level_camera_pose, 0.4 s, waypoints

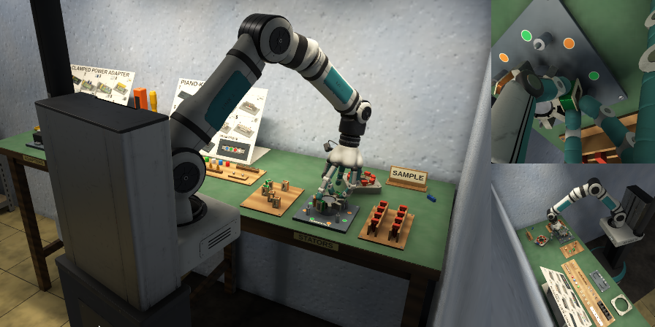R 284 586 1120, -14 98 -16, 86 4 -51, 19, tips 0 -18 147, 100 -32 140, 8 12 144, -12 16 147, -91 -30 145. Base. Camera 644, 0 40 92, 100 0 0
R571647530486598484586504449019t500500500i500500500m500500500r500500500l500500500 B500500500

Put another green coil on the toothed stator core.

R571647530486598483586504449023t500497500i504499497m502502501r499501499l493498496
